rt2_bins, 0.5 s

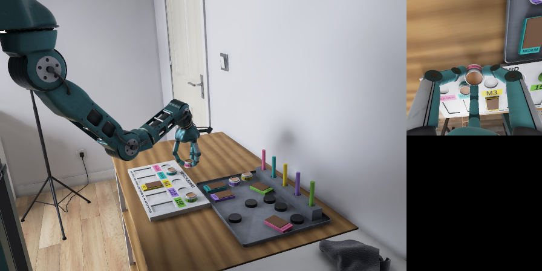R 532 295 74, 0 -1 -100, -62 -79 0, 37, tips 0 -27 152, 23 13 152, -24 14 152. Base. Camera 170 -941 618, 31 89 -32, 94 -34 -6

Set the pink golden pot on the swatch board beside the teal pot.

0 85 198 121 128 128 147 218 128 128 128 128 128 128 128 128 128 128 128 128
